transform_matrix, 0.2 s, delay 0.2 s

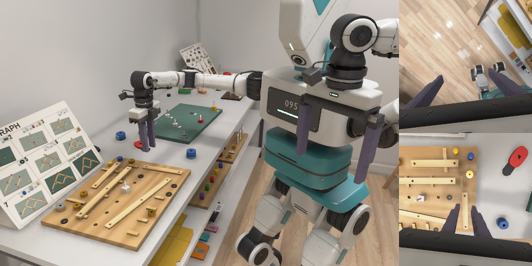R 460 -392 898, -1 1 -100, -89 -46 1, 32. L 349 268 1107, 0 0 -100, 0 -100 0, 128. Base. Camera 884 574 1442, -51 -75 -43, -82 57 -2
right matrix: 0.459 -0.888 -0.010 0.460 -0.888 -0.459 0.005 -0.392 -0.010 0.007 -1.000 0.898; gripper: 0.032
left matrix: 1.000 -0.001 0.002 0.349 -0.001 -1.000 0.000 0.268 0.002 0.000 -1.000 1.107; gripper: 0.128
base: 0.000 0.000 0.000

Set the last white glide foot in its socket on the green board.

right matrix: 0.449 -0.894 0.001 0.558 -0.894 -0.449 0.000 -0.333 0.000 -0.001 -1.000 0.890
left matrix: 1.000 -0.001 0.001 0.349 -0.001 -1.000 -0.001 0.268 0.001 0.001 -1.000 1.107
